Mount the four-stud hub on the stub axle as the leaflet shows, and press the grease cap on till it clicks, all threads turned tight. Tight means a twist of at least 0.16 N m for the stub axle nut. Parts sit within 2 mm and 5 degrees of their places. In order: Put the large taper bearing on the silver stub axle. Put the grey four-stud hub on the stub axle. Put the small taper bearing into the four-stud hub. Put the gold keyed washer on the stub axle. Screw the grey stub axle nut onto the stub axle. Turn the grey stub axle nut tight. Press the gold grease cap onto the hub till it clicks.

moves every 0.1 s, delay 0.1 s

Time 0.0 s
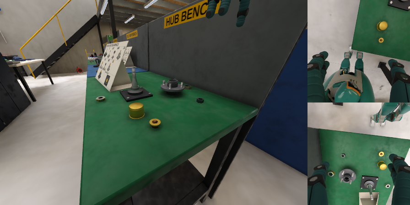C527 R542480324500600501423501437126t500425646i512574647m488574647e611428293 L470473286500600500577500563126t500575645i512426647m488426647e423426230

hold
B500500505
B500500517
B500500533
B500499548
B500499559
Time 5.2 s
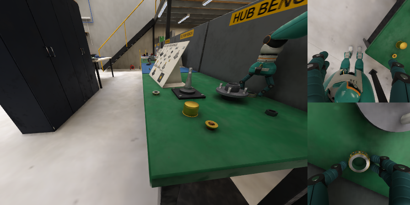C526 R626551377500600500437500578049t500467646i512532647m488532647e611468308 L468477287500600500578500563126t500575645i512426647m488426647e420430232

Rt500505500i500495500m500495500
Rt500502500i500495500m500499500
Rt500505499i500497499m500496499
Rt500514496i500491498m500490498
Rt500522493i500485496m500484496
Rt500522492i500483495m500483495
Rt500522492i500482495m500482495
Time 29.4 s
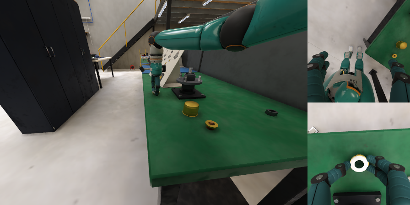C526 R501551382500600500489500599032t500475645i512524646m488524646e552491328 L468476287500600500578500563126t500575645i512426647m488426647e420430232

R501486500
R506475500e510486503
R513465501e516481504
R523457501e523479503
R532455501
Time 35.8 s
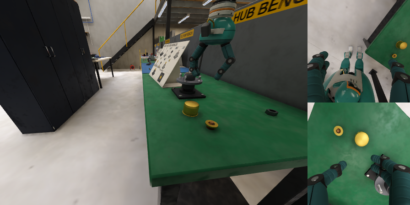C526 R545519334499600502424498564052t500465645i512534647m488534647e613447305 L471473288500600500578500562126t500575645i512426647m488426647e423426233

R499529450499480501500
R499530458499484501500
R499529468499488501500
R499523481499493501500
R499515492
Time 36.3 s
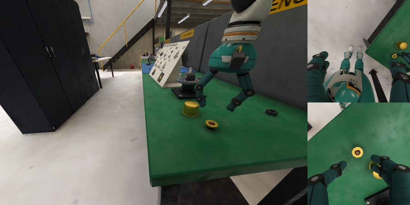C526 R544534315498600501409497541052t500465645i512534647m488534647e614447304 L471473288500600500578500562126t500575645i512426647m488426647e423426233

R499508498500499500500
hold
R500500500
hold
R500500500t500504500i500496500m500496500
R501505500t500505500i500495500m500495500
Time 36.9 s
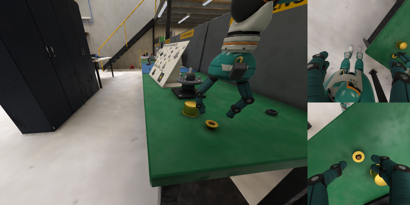C526 R544536314498600501409497541052t500465645i512534647m488534647e614449305 L471473288500600500578500562126t500575645i512426647m488426647e423426233

R501510500i500495500m500495500
R501518501t500505500i500495500m500495500
R500523501t500505500i500495500m500495500
R500520500t500505500i500495500m500495500
R500513500t500505500i500495500m500495500
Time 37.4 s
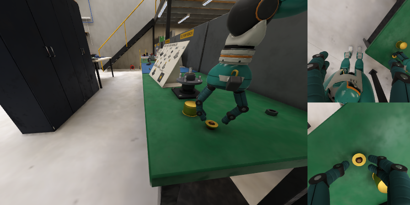C526 R544544314498600501409498541037t500472645i512527647m488526647e614457307 L471473288500600500578500562126t500575645i512426647m488426647e423426233

R500506500t500505500i500495500m500495500
Rt500505500i500495500m500495500
Rt500499500i500498500m500495500
Rt500502499m500498499
Rt500506498i500496498m500497498
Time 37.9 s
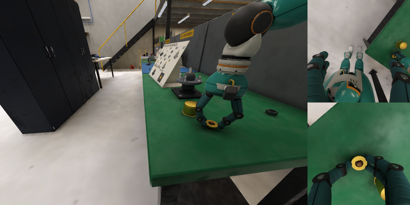C526 R544547314498600501409497541029t500476646i512522647m488521647e614459308 L471473288500600500578500562126t500575645i512426647m488426647e423426233

Rt500510497i500494498m500495498
Ri500494498
Rm500494499
hold
hold
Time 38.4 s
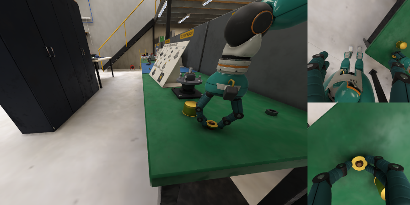C526 R544547314498600501409497541027t500478645i512522646m488521647e614459308 L471473288500600500578500562126t500575645i512426647m488426647e423426233

R500493500m500494498
R500485500
R500476503500502500500
R500471509500505500500
R500467525500511499500
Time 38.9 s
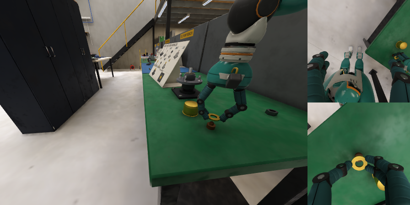C526 R544537316498600501410497544027t500478645i512522646m488521646e614450305 L471473288500600500578500562126t500575645i512426647m488426647e423426233

R501466539500517499500
R501467550500524500500
R501469556500529500500
R501471559500533500500
R501473560500535499500e487524520
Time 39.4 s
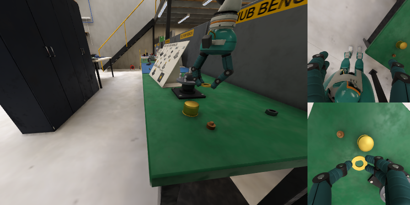C526 R545520343498600502440498580027t500478645i512522646m488521646e612452308 L471473288500600500578500562126t500575645i512426647m488426647e423426233

R501474560501535499500e482525521
R501475560501533499500e474523524
R502479559501530499500e469521524
R501488556501526499500
R501499546501519499500
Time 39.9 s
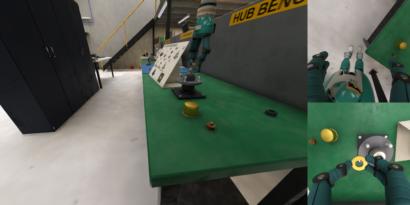C526 R543512374499600501494499600027t500478645i512522646m488521646e594468320 L468477287500600500578500563126t500575645i512426647m488426647e420431232

R501508534502512498500
R501514519502507498500
R500515509502504499500
R501510503501502500500
hold
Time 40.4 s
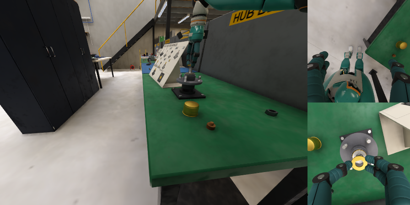C526 R544517383501600502508498600027t500478645i512522646m488521646e588472324 L468476287499600500578500563126t500575645i512426647m488426647e420430232

hold
hold
R500501500
R499503501
R499503501500501500500
R500503500
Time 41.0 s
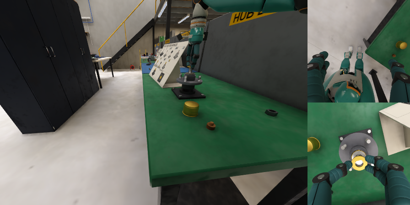C526 R544518384500600502508498600027t500478645i512522646m488521646e588472324 L468477287500600500578500563126t500575645i512426647m488426647e420430232

R500502500
R500502500
R500503500
R500503500
R500503500
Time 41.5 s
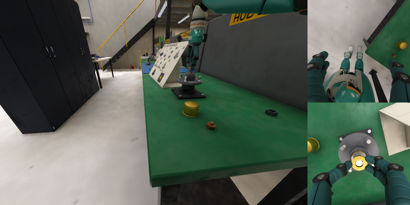C526 R544519384500600502509498600027t500478645i512522646m488521646e588473324 L468476287500600500578500563126t500575645i512426647m488426647e420430232

R500505500
R500506500
R500506500
R500505500
R500505500
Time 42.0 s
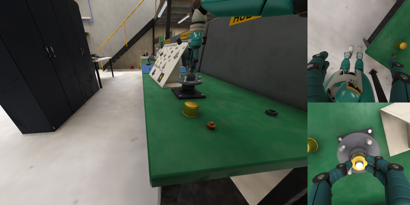C526 R544522384501600502509498600027t500478645i512522646m488521646e588474324 L468476287500600500578500563126t500575645i512426647m488426647e420430232

R500504500
R500503500
hold
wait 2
Rt500504499i500497499m500497499
Rt500501500i500499500m500499500
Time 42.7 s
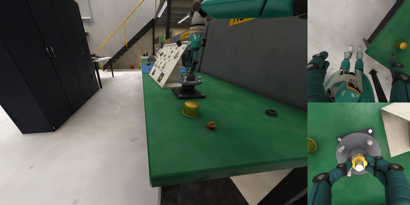C526 R544523384501600502509498600027t500478645i512522646m488521646e588475324 L468476287500600500578500563126t500575645i512426647m488426647e420430232

Rt500499500i500501500m500501500
Rt500497500i500503500m500503500
Rt500496500i500504500m500504500
Rt500493500i500507500m500508500
Rt500491500i500510500m500510500
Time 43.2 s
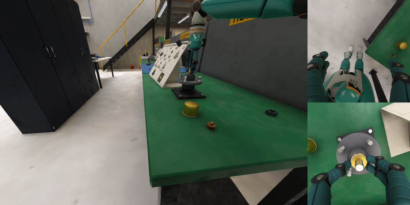C526 R544523384501600502509498600034t500473645i512525647m488525647e588475324 L468476287500600500578500563126t500575645i512426647m488426647e420430232

hold
Rt500495500m500505500
R500499500t500501500i500499500m500499500
R500494500t500505500i500496500m500496500
R500487500t500501500i500498500m500498500
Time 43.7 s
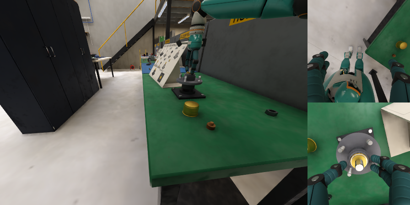C526 R544523384501600502509498600049t500466645i512533647m488533647e588474324 L468476287500600500578500563126t500575645i512426647m488426647e420430232

R502475498500495500500t500501500i500499500
R505465496500489500500t500499500
R513468490500484500500
R521478483500480500500
R534493475499471500500
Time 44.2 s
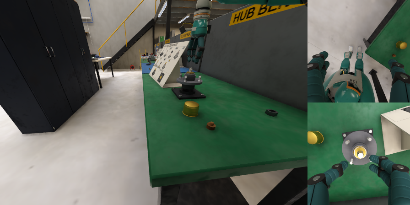C526 R550505380500600503490497599046t500468645i512531647m488531647e597464320 L471473286500600500577500564126t500575645i512426647m488426647e424427230

R543505468499461500500
R545513464499455501500
R542518465499452501500
R540521467499450500500e512441460
R539521468499450500500e504451465
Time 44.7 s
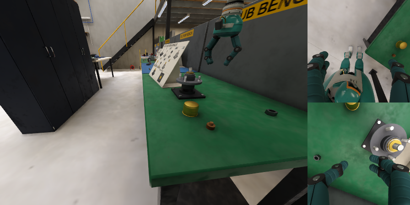C526 R569514363499600502423498563046t500468645i512531647m488531647e611442299 L468476287500600500578500563126t500575645i512426647m488426647e420430232

R539520469499450500500
R541522468499450500500
R542524467499450500500
R543526466500451500500
R542529466500455500500
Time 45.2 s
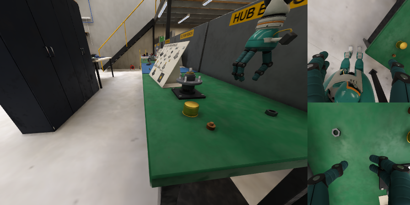C526 R591527345500600500403500476046t500468645i512531647m488531647e613428285 L468477287500600500578500563126t500575645i512426647m488426647e421430232

R537531470500463500500
R528530477500473500500
R516524486500484499500
R507517494500493499500
hold
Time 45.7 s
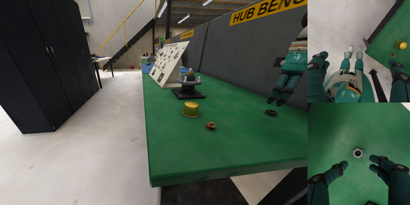C526 R606541333500600501428500431046t500468645i512531647m488531647e615430283 L468477287500600500578500563126t500575645i512426647m488426647e420430232

R501502500500499500500
hold
hold
R501503500t500505500i500495500m500495500
R502508499
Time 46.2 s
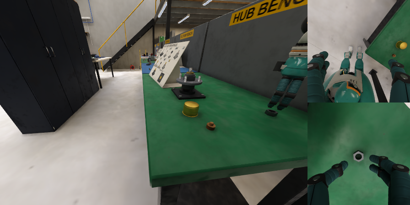C526 R607543333500600500429500430046t500468645i512531647m488531647e615430283 L468477287500600500578500563126t500575645i512426647m488426647e421430232

R503515499499501500500t500505500i500495500m500495500
R502519499t500505500i500495500m500495500
R501516500t500505500i500495500m500495500
R500511500t500505500i500495500m500495500
Rt500505500i500495500m500495500
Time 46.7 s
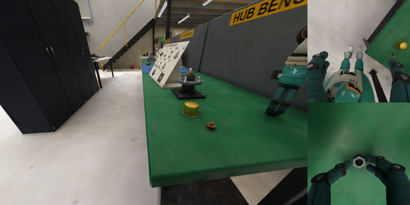C526 R608551333500600499428500431030t500476645i512523647m488523647e616434287 L468477287500600500578500563126t500575645i512426647m488426647e420430232

R500501499t500505500i500495500m500495500
Rt500505500i500495500m500495500
Rt500501500i500499500m500499500
Rt500506497i500495498m500496498
Rt500512495i500491497m500491497
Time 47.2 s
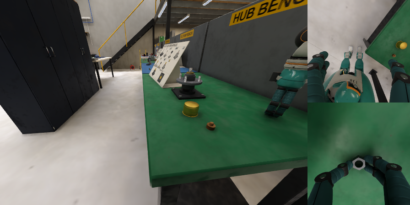C526 R608551333500600500428500431023t500479646i512520647m488519647e616434287 L468477287500600500578500563126t500575645i512426647m488426647e421430232

Rt500516494i500488496m500489496
Ri500488496
Ri500487496
Rm500490497
hold
R500496501
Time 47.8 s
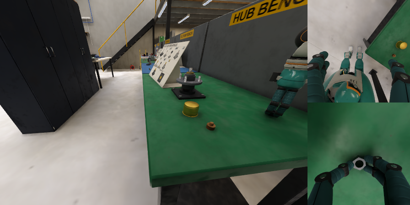C526 R608551333500600500428500431020t500482645i512519647m488517646e616434287 L468477287500600500578500563126t500575645i512426647m488426647e421430232

R498490502500499500500
R491484508500497500500t500512496i500488496m500492497
R482480514500495500500t500509497i500490497m500494498
R472477522500491500500
R464475529500488500500
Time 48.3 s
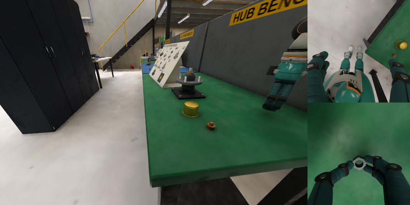C526 R602544337500600500432500427020t500481645i512519647m488517646e615433287 L468477287499600500578500563126t500575645i512426647m488426647e421430232

R460474532500485500500
R459474533500482500500
R458475533500480500500
R458476534500479500500
R458476534500479501500
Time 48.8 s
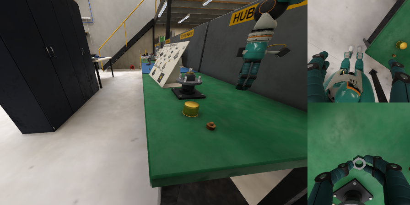C526 R580530354501600500459500409020t500481645i512519647m488517646e614443297 L468477287499600500578500563126t500575645i512426647m488426647e421430232

R458476534501479501500t500511496i500490496
R458475534501479500500t500510496
R458476533501481500500
R457479533500483500500
R459483532500486500500t500512495i500489496m500493497
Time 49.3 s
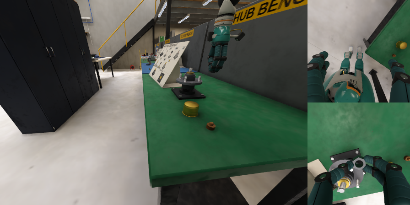C526 R558516373500600500496500400020t500481645i512519646m488517646e600460316 L468477287499600500578500563126t500575645i512426647m488426647e421430232

R465490527501490500500t500514495i500487496m500491497e461513525
R474497521501493499500
R485504512501496499500
R493508506501498500500
R498506502
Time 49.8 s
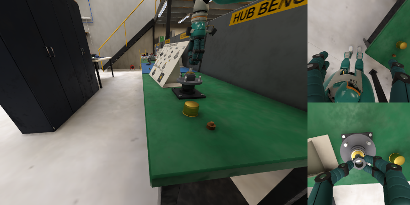C526 R546510383500600500511500401020t500481645i512519647m488517646e589462324 L472473286499600500577500564126t500575645i512426647m488426647e424426230

hold
R500500500
hold
R500500500500499500500
R500502500500492500500
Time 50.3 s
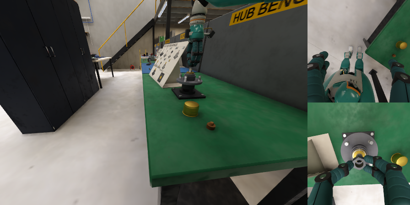C526 R546511384500600500512500401020t500481645i512519647m488517646e589462324 L472473286500600500577500564126t500575645i512426647m488426647e424427230

R500503499500486500500
R500504499500490500500
R500504500
R500505500
R500505500
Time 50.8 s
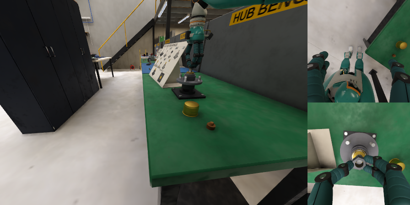C526 R543517384500600500524500403020t500481645i512519647m488517646e586467324 L468476287500600500578500563126t500575645i512426647m488426647e420430232

R500506500
R500506500t500512496i500488496m500493498
R500505500t500509497i500490497m500495499
R500503500
R500503500
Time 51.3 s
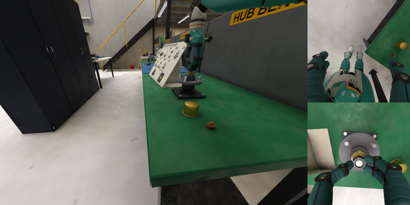C526 R543520384500600500524500403020t500481645i512519647m488517646e587468324 L468476287500600500578500563126t500575645i512426647m488426647e420430232

R500503500
R500503500500499500500t500511496i500489496m500494498
R500500500t500513495i500488495m500492497
R500500500500500500500
Ri500488496m500493498
hold
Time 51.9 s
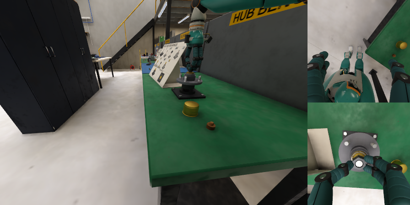C526 R543520384500600501525500403020t500481645i512519646m488517646e587468324 L468477287500600500578500563126t500575645i512426647m488426647e420430232

hold
hold
R500500500500523500500t500510497i500490497m500495499
R500500501500546500500
R500500501500555500500
R501500500500556499500
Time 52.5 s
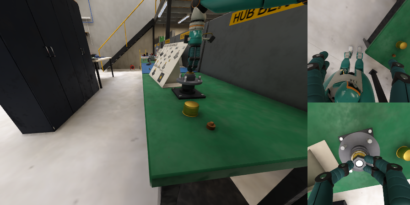C526 R543520385500600500471500404019t500481645i512519646m488516646e587468324 L468476287500600500578500563126t500575645i512426647m488426647e420430232

R501500500500556499500t500511496i500489497m500495498
R501500500500556500500t500513495i500488496m500494498e500498500
R501500500500556500500t500514494i500487495m500493497
R501500500500556500500
R501500499500556499500
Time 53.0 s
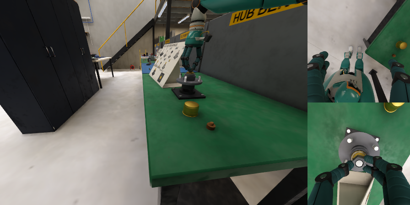C526 R544520385500600500403500477018t500482645i512519646m488515646e586468324 L468477287500600500578500563126t500575645i512426647m488426647e420430232

R501500499500556499500
R500500499500556500500e501497500
R500500499500556500500
R500500499500556500500
R500500499500556499500
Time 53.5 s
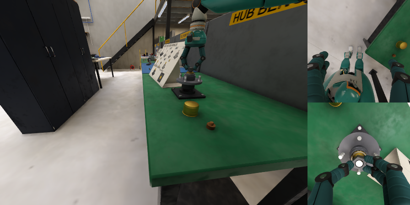C526 R544520384500600499432500573018t500482645i512519646m488515646e587468324 L468476287500600500578500563126t500575645i512426647m488426647e420430232

R500500499500556499500
R499500499500556500500
R499500499500556500500e501497499
R499500499500556500500
R499500500500556499500
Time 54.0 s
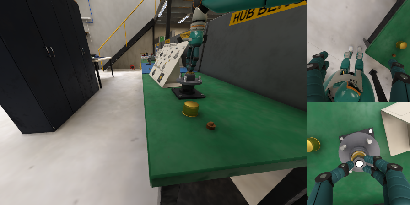C526 R544520384499600500529501596018t500482645i512519646m488515646e588467323 L468476287499600500578500563126t500575645i512426647m488426647e421430232

R499500500500556499500
R499500500500557500500
R499500500500556500500
R499500500500556499500e499497501
R499500501500556499500
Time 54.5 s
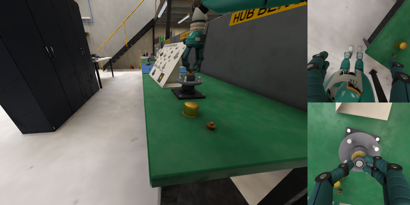C526 R543520383499600500597501522018t500482645i512519646m488515646e588467324 L468477287500600500578500563126t500575645i512426647m488426647e420430232

R499500501500556500500
R500500501500552500500
R500500501500533500500
Rt500512496i500488497m500496499
R500500500500502500500t500510496i500489497m500497499
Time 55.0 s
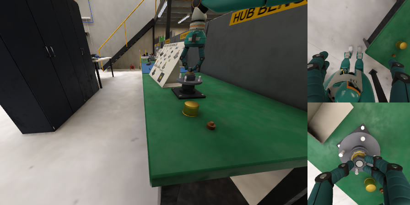C526 R543520384499600501589501454019t500482645i512519646m488516646e587467324 L468476287500600500578500563126t500575645i512426647m488426647e420430232

Rt500512496i500488497m500496499
R501500500t500509496i500490497m500497499
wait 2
Rt500505499i500495499m500498500
Rt500501500i500500501m500500501
Rt500499500i500502500m500502500
R500500500500497500500t500498500i500503500m500503500
R500501501500476500500t500497499i500504499m500504499
R500501501500454500500t500492500i500507500m500509500
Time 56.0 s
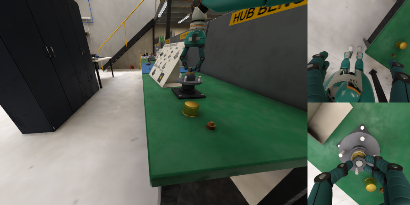C526 R546516383499600501591501460024t500479645i512522647m488518646e591464324 L472473286500600500577500564126t500575645i512426647m488426647e424427230

R500500500500444500500i500505500m500510500e499498500
R500500500500442501500
R500500500500442501500m500503500
R500502500499442500500i500501500
R500500500500441500500
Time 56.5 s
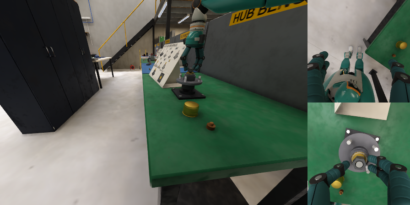C526 R543521384499600500581501558039t500471645i512527646m488528646e587468324 L468477287500600500578500563126t500575645i512426647m488426647e421430232

R500500500500442501500
R500500500500442501500e500498500
R500500500500442501500
R500500500500441501500
R500500500500441500500
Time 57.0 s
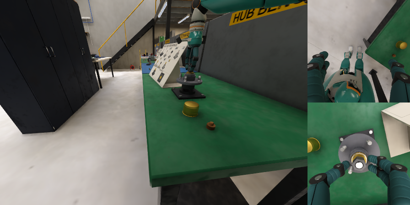C526 R543520384499600499486501599039t500471645i512528647m488528646e587468324 L468477287500600500578500563126t500575645i512426647m488426647e420430232

R500501500500442500500
R500501500500442501500
R501501500500442501500e500498500
R500500500500442501500
R500499501500442501500
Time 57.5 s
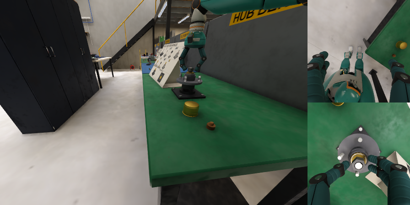C526 R543521384500600499406500533039t500471645i512528647m488528646e587468324 L468476287499600500578500563126t500575645i512426647m488426647e421430231

R500501500500442500500
R500500500501442500500
R500500500500442501500
R501500500500442501500e501498500
R500501500500442501500
